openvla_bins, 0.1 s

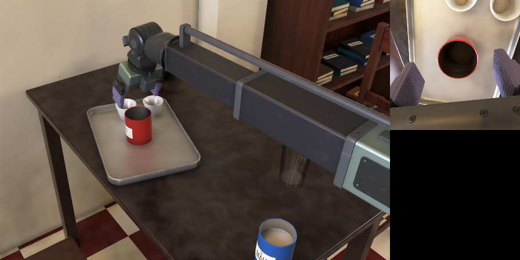R -152 -93 1137, -23 62 75, 79 -33 51, 94. Camera 1482, 3 -81 -58

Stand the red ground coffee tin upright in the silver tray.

128 125 126 127 129 127 254
